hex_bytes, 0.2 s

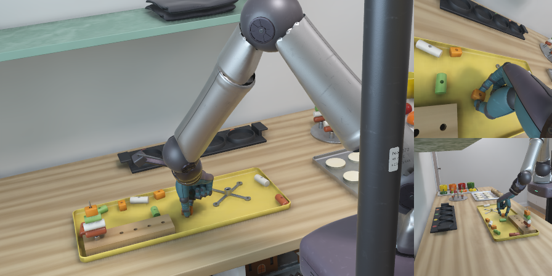R -103 658 1056, -10 99 2, 21 0 98, 6, tips 15 32 124, 16 61 126, 6 44 69, -10 41 61, -22 40 56. Base. Camera 1498, -4 41 91, 100 9 0

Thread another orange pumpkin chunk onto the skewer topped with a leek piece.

8048097B3800800800FFF800800800800800800800800800800800800800800800800800800
